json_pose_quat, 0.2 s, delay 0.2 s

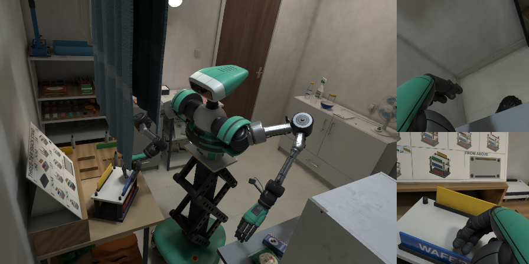R 455 -62 172, 39 27 -88, 71 -70 10, 14, tips 15 32 124, 24 62 125, 6 61 125, -10 41 64, -22 40 58. L 171 482 151, -5 0 -100, -100 -1 5, 96, tips 15 12 123, 21 -106 124, 4 -106 125, -13 -107 122, -28 -104 102. Base. Camera 907 877 1014, -60 -65 -47, -77 62 13
{"right": {"position": [0.455, -0.062, 0.172], "rotation": [0.046, -0.889, -0.387, -0.239], "gripper": 0.014, "thumb": [0.015, 0.032, 0.124], "index": [0.024, 0.062, 0.125], "middle": [0.006, 0.061, 0.125], "ring": [-0.010, 0.041, 0.064], "little": [-0.022, 0.040, 0.058]}, "left": {"position": [0.171, 0.482, 0.151], "rotation": [0.017, 0.711, -0.702, -0.015], "gripper": 0.096, "thumb": [0.015, 0.012, 0.123], "index": [0.021, -0.106, 0.124], "middle": [0.004, -0.106, 0.125], "ring": [-0.013, -0.107, 0.122], "little": [-0.028, -0.104, 0.102]}, "base": [0.000, 0.000, 0.000]}

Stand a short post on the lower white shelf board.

{"right": {"position": [0.457, -0.070, 0.215], "rotation": [0.046, -0.889, -0.388, -0.239], "index": [0.024, 0.061, 0.125], "middle": [0.006, 0.062, 0.125], "ring": [-0.010, 0.040, 0.066], "little": [-0.021, 0.039, 0.059]}}
